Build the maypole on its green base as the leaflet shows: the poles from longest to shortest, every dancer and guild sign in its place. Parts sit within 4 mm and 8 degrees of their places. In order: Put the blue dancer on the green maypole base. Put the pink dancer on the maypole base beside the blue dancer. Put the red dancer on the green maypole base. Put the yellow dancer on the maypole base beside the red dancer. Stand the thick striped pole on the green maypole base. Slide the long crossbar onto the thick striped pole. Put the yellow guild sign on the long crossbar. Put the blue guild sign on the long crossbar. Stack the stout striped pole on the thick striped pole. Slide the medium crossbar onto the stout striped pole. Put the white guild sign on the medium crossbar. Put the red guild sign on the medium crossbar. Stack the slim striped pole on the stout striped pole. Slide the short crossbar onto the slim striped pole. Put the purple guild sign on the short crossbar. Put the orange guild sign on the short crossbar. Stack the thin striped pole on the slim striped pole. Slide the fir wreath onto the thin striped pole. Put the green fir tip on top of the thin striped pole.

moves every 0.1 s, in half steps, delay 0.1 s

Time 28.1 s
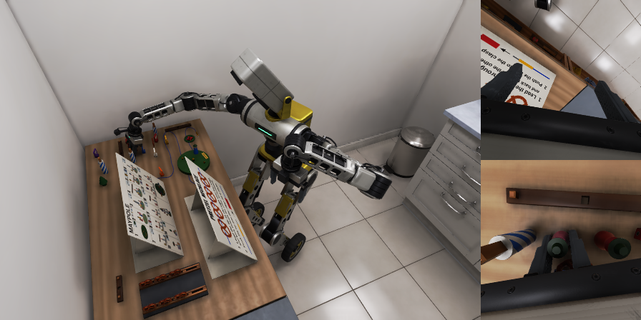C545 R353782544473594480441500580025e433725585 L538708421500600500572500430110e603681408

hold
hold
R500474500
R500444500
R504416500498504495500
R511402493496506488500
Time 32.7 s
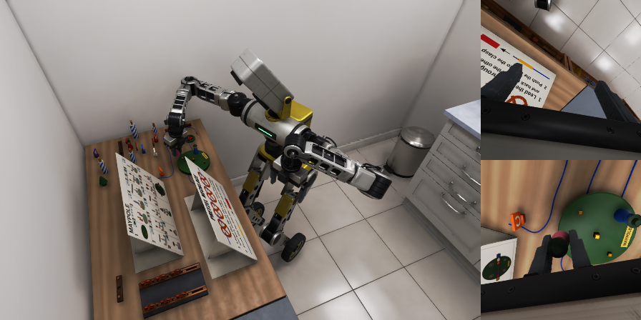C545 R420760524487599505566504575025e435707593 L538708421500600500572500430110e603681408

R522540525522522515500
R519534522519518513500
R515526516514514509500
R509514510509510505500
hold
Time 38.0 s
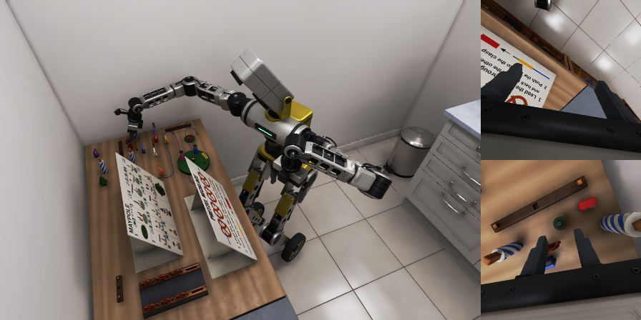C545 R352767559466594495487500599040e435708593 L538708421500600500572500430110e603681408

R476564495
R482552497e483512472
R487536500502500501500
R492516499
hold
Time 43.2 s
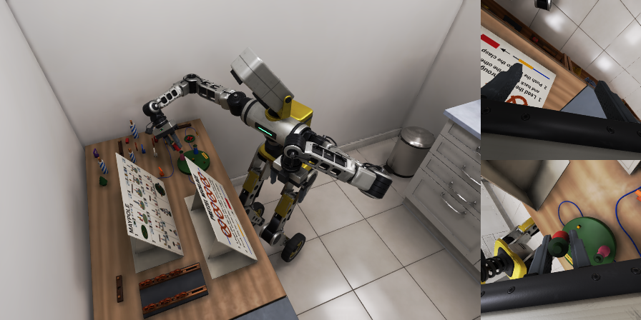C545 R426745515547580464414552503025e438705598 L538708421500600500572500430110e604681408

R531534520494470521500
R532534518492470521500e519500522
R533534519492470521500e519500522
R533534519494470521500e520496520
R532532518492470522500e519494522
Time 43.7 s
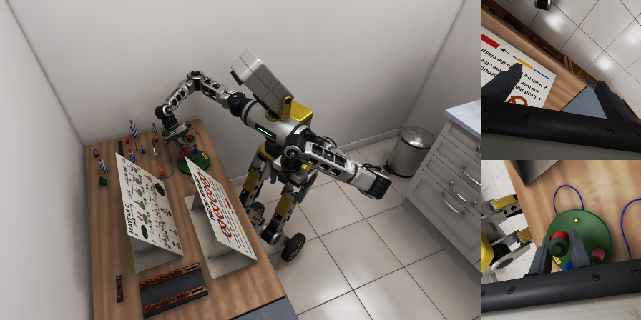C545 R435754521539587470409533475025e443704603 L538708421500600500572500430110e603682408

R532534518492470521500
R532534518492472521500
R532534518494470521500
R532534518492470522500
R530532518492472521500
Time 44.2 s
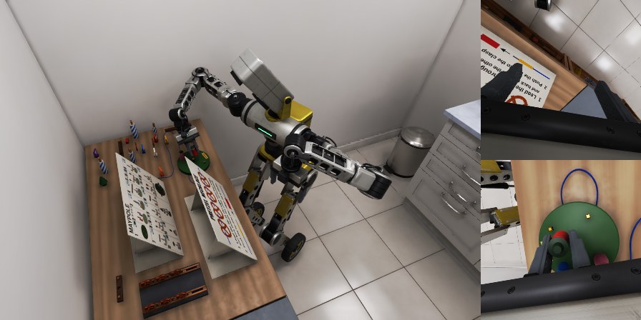C545 R443763525530592474414514451025e448702608 L538708421500600500572500430110e603681408

R527528514494476517500
R520520510495480513500
R512512507497488507500
hold
hold
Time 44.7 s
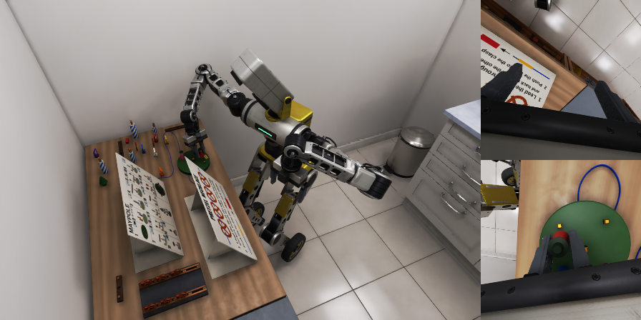C545 R449769528522594474424499435025e453700611 L538708421500600500572500430110e603681408

hold
R511510487
R520520475
R518526481
R507526492
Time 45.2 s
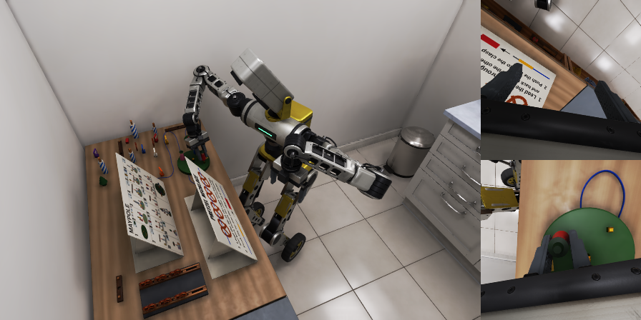C545 R451772525522594474425500434025e450701609 L538708421500600500572500430110e603681408

R503518497
R500512500500502500500
R498510499
R500510500
R500506500
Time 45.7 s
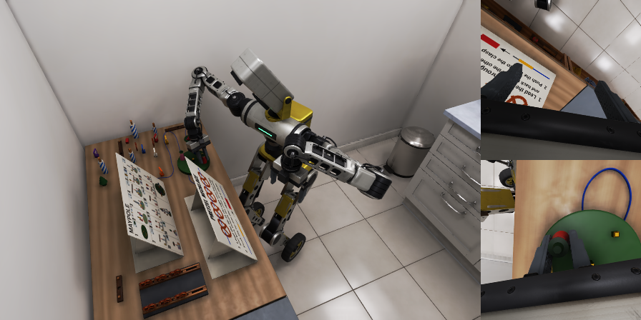C545 R452776525522594474424500435025e448702607 L538708421500600500572500430110e603681408

hold
hold
R500504500
R500508500500500500515
hold
R500502500
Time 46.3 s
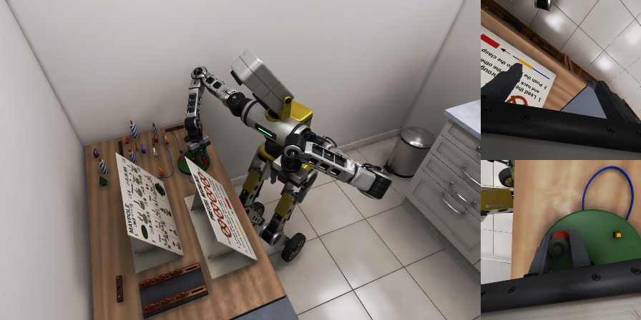C545 R452777525522594473424499435033e448702607 L538708421500600500572500430110e603681408

hold
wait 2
R495478507
R489452513
R484430520
R478420519500500500512e535494526
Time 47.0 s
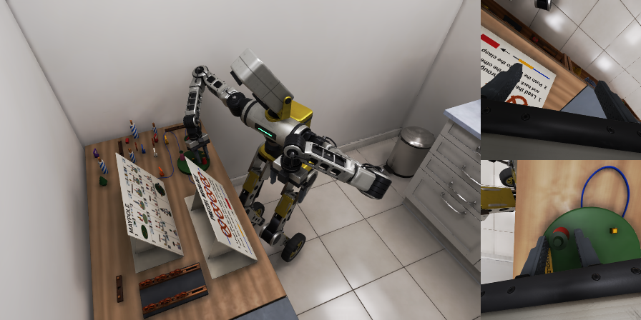C545 R451773526522594474424500435040e450701609 L538708421500600500572500430110e603681408

R460420511496506500500e527500519
R440426495492516499500e506506502
R423440478490524498500e485510490
R409454464486528497500
R403462457484532496500
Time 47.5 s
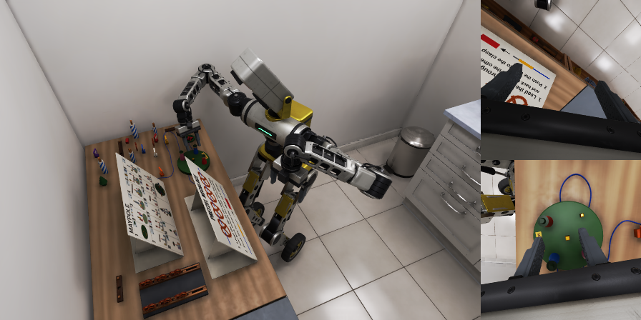C545 R438753527519592467418496443052e454701612 L538708421500600500572500430110e603681408

R401462457484534498500
R401460457484532498500
R401460457484532498500
R401462457484532498500
R400462458483534500500
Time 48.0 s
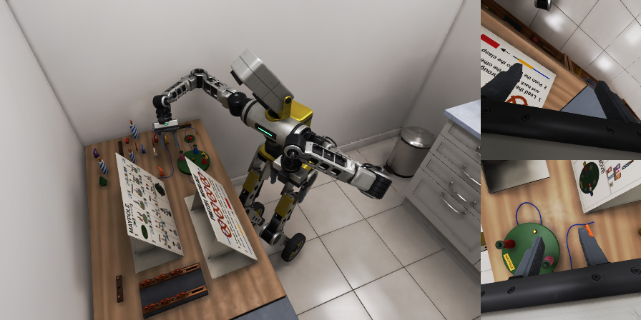C545 R409742514508585448404493473052e442704602 L538708421500600500572500430110e603681408

R400460458483534500500
R400462458484532498500
R398462458484532498500
R398462460484534498500
R400460460485534501500
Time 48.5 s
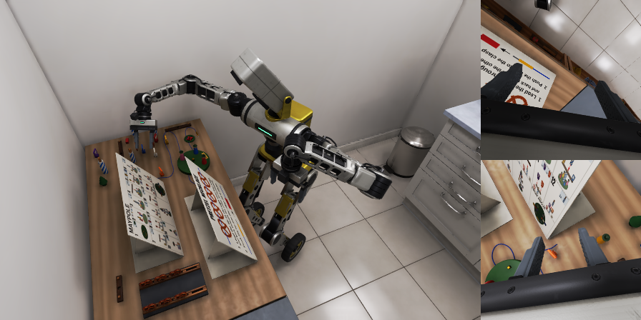C545 R383731503493576435400494504052e432706589 L538708421500600500572500430110e603681408

R400460460485534501500
R400460460484534498500e468492437 Le502500501
R401462461484532498500
R416466468487528501500
R434476475491522501500
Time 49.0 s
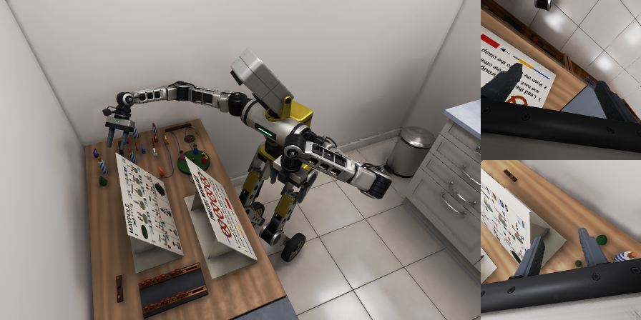C545 R359722493477568430405499531052e426705576 L538708421500600500572500430110e604681408

R462486488496512500500
hold
R497500501499502502500
R500500500
hold
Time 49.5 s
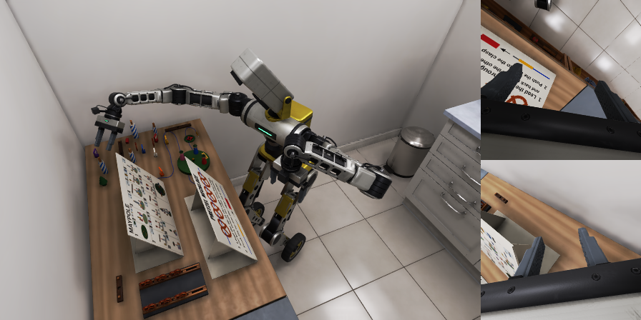C545 R350718490470564430408500540052e423704568 L538708421500600500572500430110e604681408

R501504503502500501500
R507528511508500496500
R511556521515500493500
R517582530523500489500
R523596536528500487500
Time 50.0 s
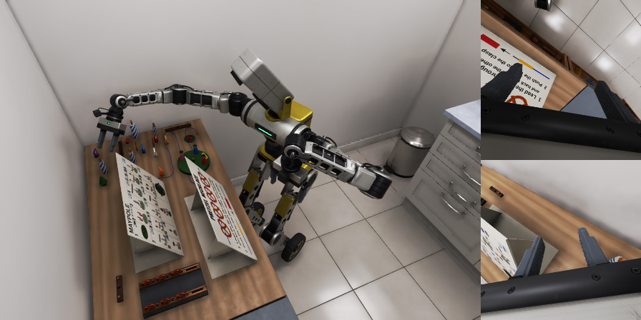C545 R352726493471571435409500541052e424706571 L538708421500600500572500430110e603681408

R526604540531500486500
R525604541531500486500
R525604541531498486500
R523600541530500488500
R519586535526500488500
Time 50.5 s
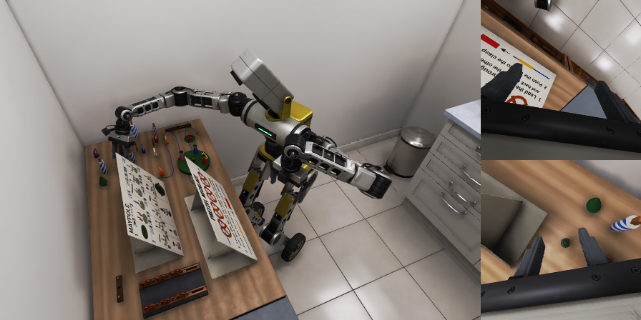C545 R358754504481589458408500540052e425710572 L538708421500600500572500430110e604681408

R516564525521500491500
R510534514
hold
R499500502
hold
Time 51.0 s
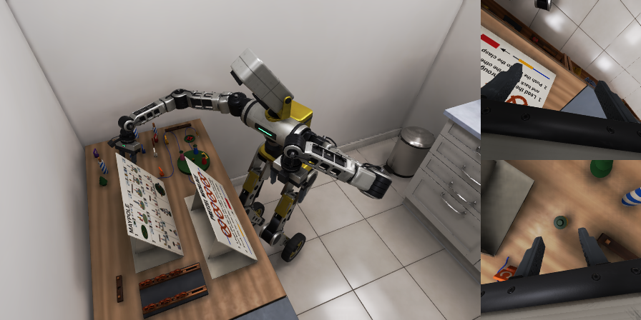C545 R361765508486594468409500540052e425712572 L538708421500600500572500430110e604681408

R499504497
R495524492
R490546486
R490560481
R491562479
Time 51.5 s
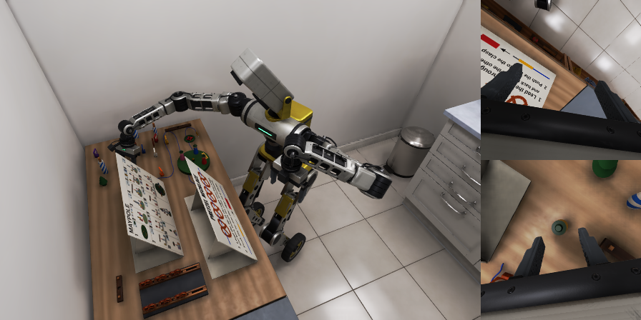C545 R360772506486594468409500540052e424714569 L538708421500600500572500430110e604681408

R492552482500500500500
R494538487
R496518492
R499506497
hold
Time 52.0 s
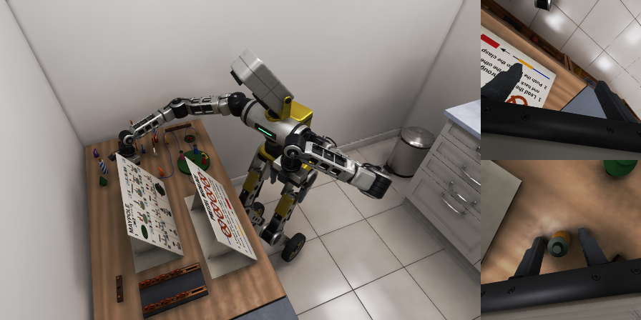C545 R358782503486594468409500540052e423718562 L538708421500600500572500430110e604681408

R499500502500500500460
R499500502500500500460
R500498500500500500460
R500498500500500500476
hold
R500500500
hold
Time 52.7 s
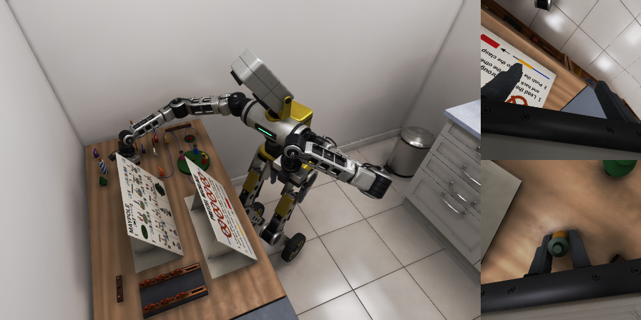C545 R358782503486594468409500540025e423718562 L538708421500600500572500430110e604681408

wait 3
R500476500
R502450501e498472512
R508422501497496497500
R518408503493492491500
R533404504486488486500
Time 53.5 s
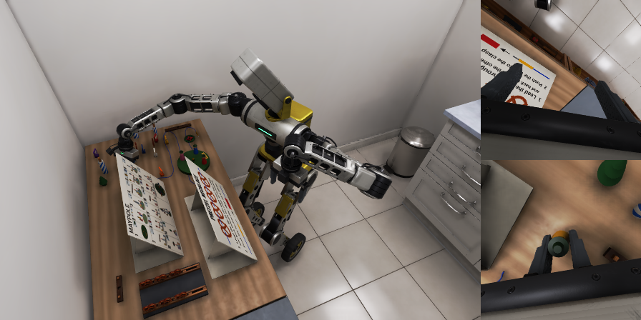C545 R360767503490593466408504538025e423712566 L538708421500600500572500430110e604681408

R543406505479484482500
R549408506478482479500
R552410504477480476500
R552410504477480476500
R550410508477480476500
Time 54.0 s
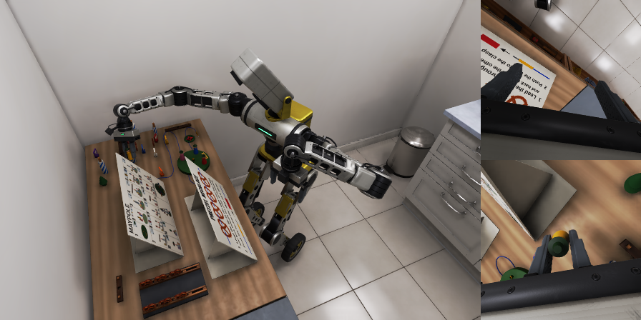C545 R371745505510586450405524522025e425708572 L538708421500600500572500430110e603681408

R550408508477480476500
R550408508476480478500
R550406508478480479500
R550408508479480477500
R551408506477480476500
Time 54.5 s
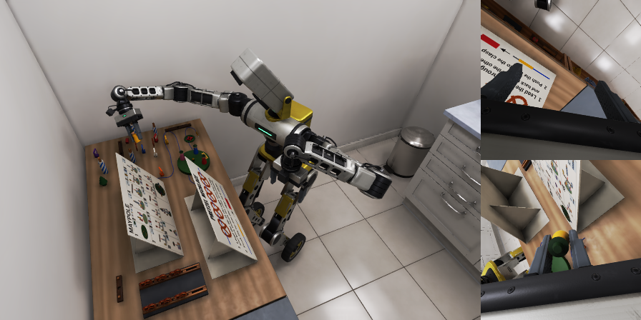C545 R385720507536569438411545498025e425705574 L538708421500600500572500430110e603681408

R548410507476482478500
R540422508481484482500
R531440507486486486500
R518468503493492491500
R506490500497498497500
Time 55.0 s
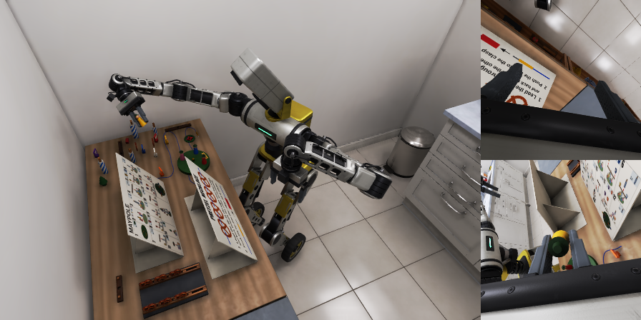C545 R395700509556551434421556477025e425702572 L538708421500600500572500430110e604681408

hold
hold
R512524502502494507500
R528550506504488517500
R539572510506482524500e519514548
R544584512507478528500e522512555
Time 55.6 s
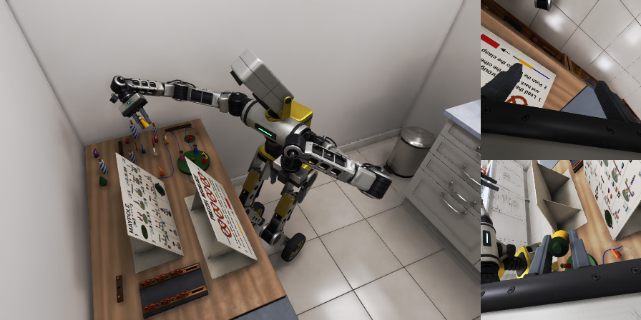C545 R398705509556554437419553474025e426704576 L538708421500600500572500430110e604681408

R547590511506476530500
R547590511506476530500
R547590511506476530500
R547590511506476530500
R546588513506476530500
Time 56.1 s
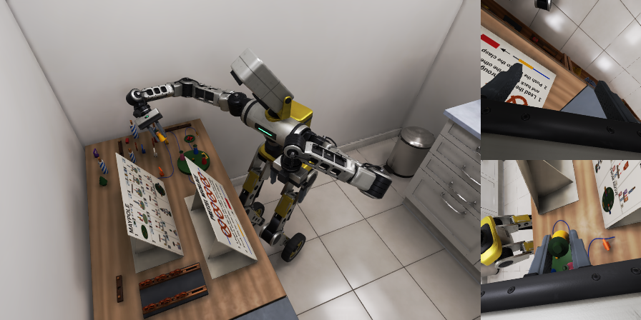C545 R411728512550572452415532458025e432706589 L538708421500600500572500430110e603681408

R544588512506478530500
R545588511508478531500
R545588511508478529500
R545586511507476528500
R543584510506476530500
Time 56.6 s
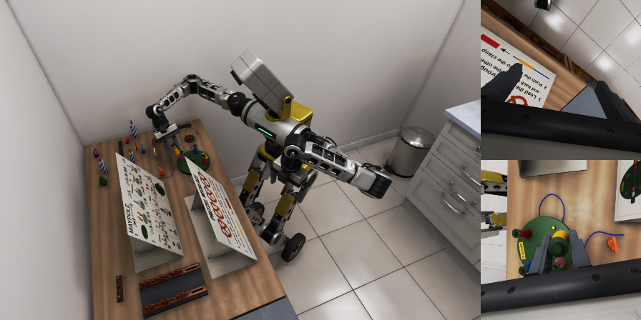C545 R423752515537587467420512442025e438706597 L538708421500600500572500430110e604681408

R535572509505480526500
R528556506504486518500
R516530504502492511500
R506510502
hold
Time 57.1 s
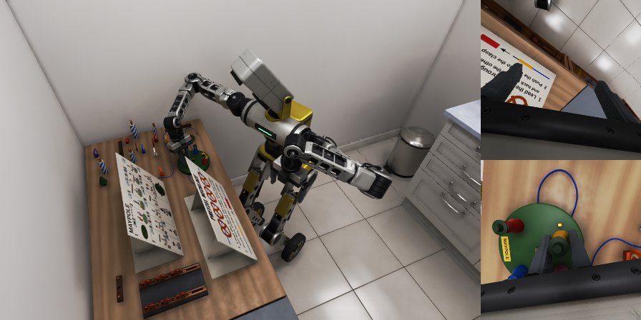C545 R432769517523594475429499430025e440706599 L538708421500600500572500430110e604681408

hold
R511510487
R522520476
R518526479
R508524490498502499500
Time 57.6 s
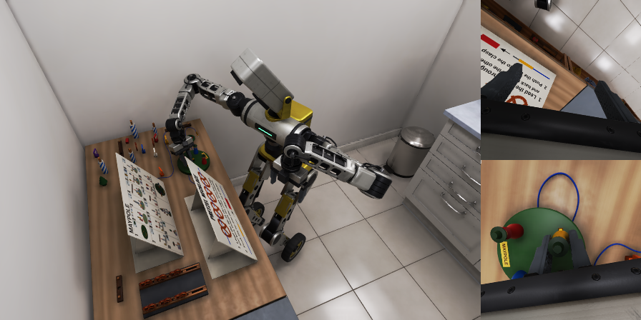C545 R434771515523594475429499430025e438707598 L538708421500600500572500430110e604681408

R503518499
R500512500
R500510500
R500510500
hold
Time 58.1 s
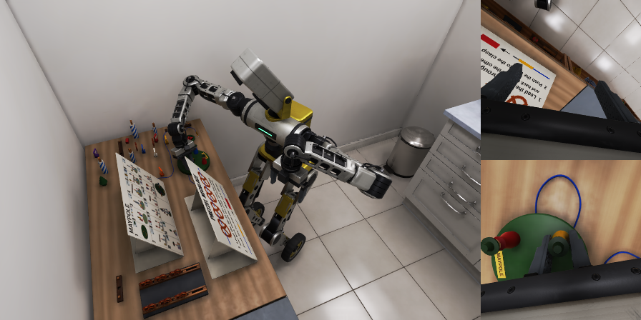C545 R435776514523594474428498430025e437708597 L538708421500600500572500430110e604681408

hold
hold
R500504500
R500508500500500500515
hold
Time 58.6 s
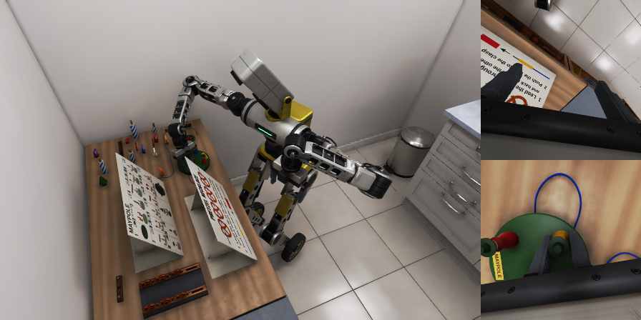C545 R435778514523594474428498430025e437709596 L538708421500600500572500430110e604681408

hold
hold
hold
hold
hold
hold
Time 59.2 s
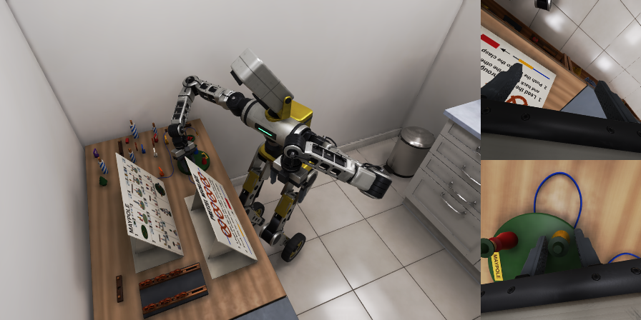C545 R435778514523594474428498430040e437709596 L538708421500600500572500430110e604681408

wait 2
R493476506
R489450513
R482430519
R479420522500502500515
R471426527497510501500
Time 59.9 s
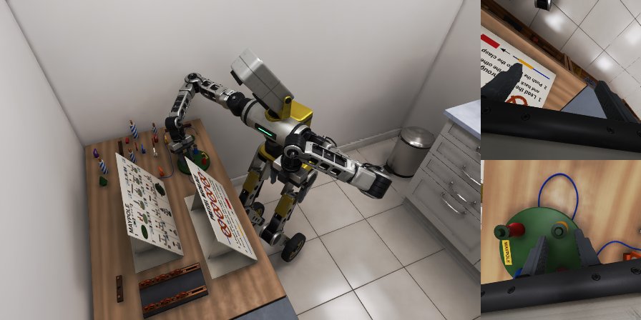C545 R432767517523594474428498430040e439706599 L538708421500600500572500430110e604681408

R467444532495520502500
R463470531492530504500e534488534
R462488528492534504500
R462498528490536503500
R464500529490538505500
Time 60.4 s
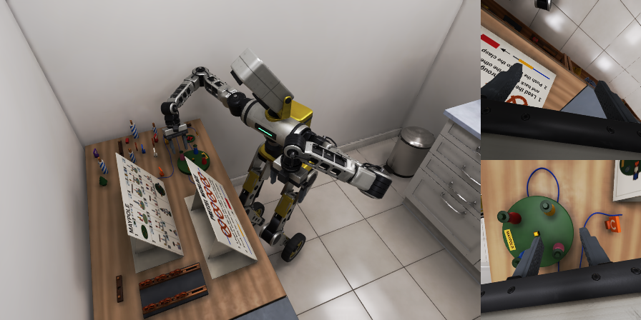C545 R422756525512592463413492452055e450701609 L538708421500600500572500430110e604681408

R464498529490538505500
R463498531492536505500
R461500530492536505500
R461500530490536505500
R461498530490536505500
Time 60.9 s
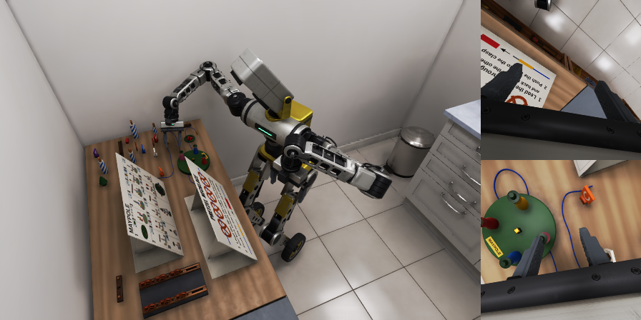C545 R412756533493589454402485485055e460697615 L538708421500600500572500430110e604681408

R463498531490538505500
R463498531492538504500
R462498533492536504500
R462498533490536505500
R462498533490536505500
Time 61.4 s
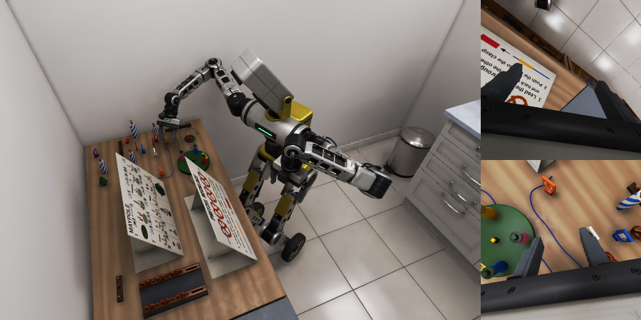C545 R403756541476585452403482517055e465695617 L538708421500600500572500430110e604681408

R462498533492536505500e517496506
R462498533492538505500e515500506
R462496533490538505500
R461496535490536505500
R461498535490536505500
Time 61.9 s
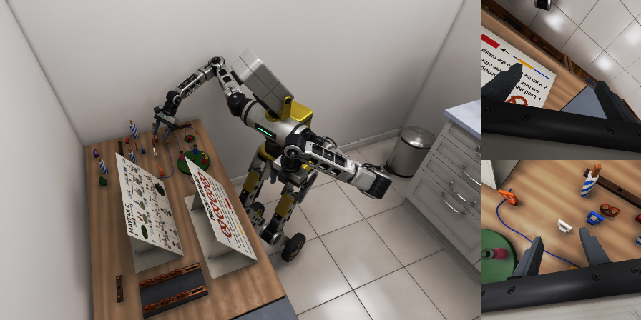C545 R392755550457579456416482550055e469694619 L538708421500600500572500430110e603681408

R461498535492536505500
R463498535492536505500
R463498535490538505500
R463498535490538505500
R463498535490538505500
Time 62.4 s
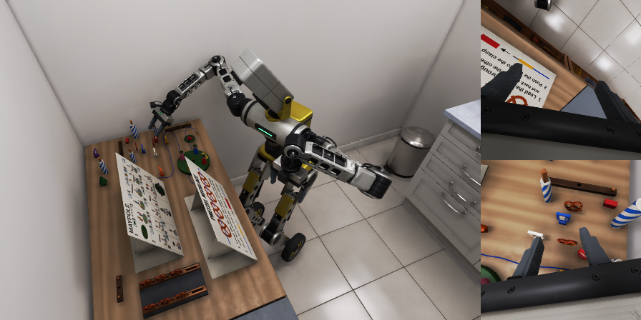C545 R382754559440573467438484577055e470692619 L538708421500600500572500430110e603681408

R465498536490536505500
R464498538490536503500
R464498538492538504500
R464498538492538505500
R465498536490538505500
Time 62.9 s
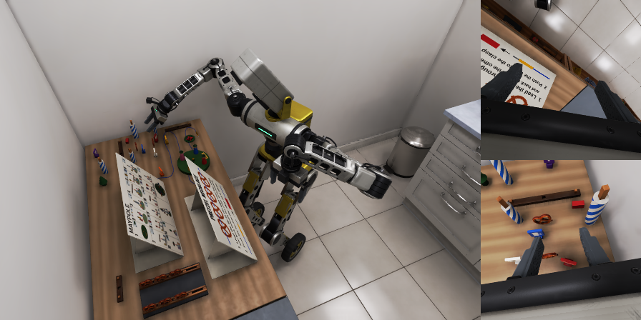C545 R372754570428568485471490595055e467697619 L538708421500600500572500430110e603681408

R464498538490538505500
R467498537492536505500e484526496
R467498537492536505500e481520493
R471498532492532504500e483512494
R480500525495524502500
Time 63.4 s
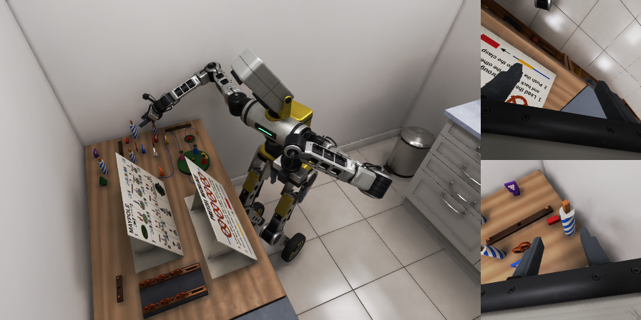C545 R363754580424565504504498600055e463702617 L538708421500600500572500430110e604681408

R489498513497514501500
hold
hold
hold
R478516500
